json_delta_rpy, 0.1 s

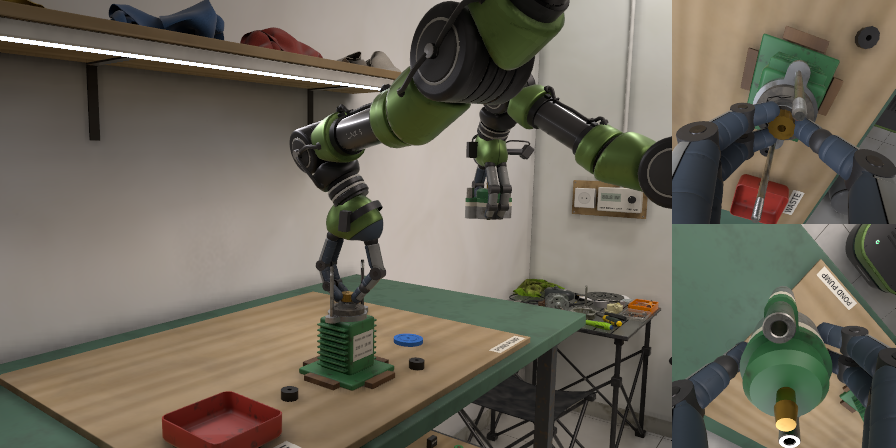R 592 -372 249, 0 0 -100, -75 66 0, 49, tips 0 -33 145, 12 33 146, -12 33 146. L 639 4 143, 7 3 -100, -97 -22 -8, 10, tips 0 15 144, 12 -12 145, -12 -12 145. Base. Camera 60 715 366, 64 -76 -12, -76 -65 0

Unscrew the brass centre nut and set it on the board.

{"right": {"grip": 0.27}, "left": {"position": {"x": -0.5, "y": -0.5, "z": 0.0}, "rotation": {"roll": 0.1, "pitch": 0.1, "yaw": 6.4}, "grip": 0.00}}
